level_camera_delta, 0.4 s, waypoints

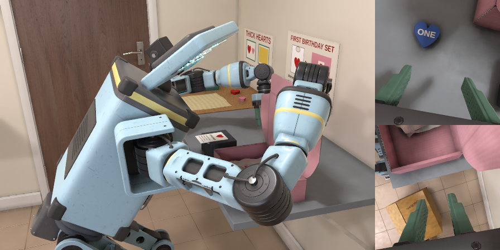R 276 426 880, -1 96 28, 98 -5 20, 30. L 316 569 1411, 5 93 -36, -97 -4 -24, 73. Base. Camera 672, -1 37 93, 100 4 0

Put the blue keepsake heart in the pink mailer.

R500500500500500500500 L543556435500500497500 B500500500
